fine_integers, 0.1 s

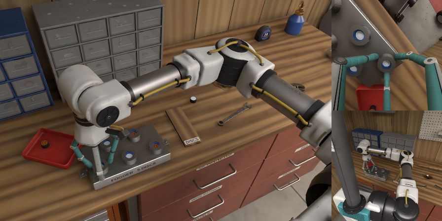R 501 199 53, 0 0 -100, -20 98 0, 45, tips 0 -29 200, 25 14 199, -25 15 199. Camera 64 313 725, 56 -42 -72, -57 -82 4
50116,19947,5264,3084,-31221,-39,4543,0,-2915,19972,2546,1428,19932,-2490,1486,19930

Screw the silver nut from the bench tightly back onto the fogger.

50166,19933,5278,12702,-28674,-37,4560,0,-2908,19975,2485,1432,19924,-2434,1436,19921
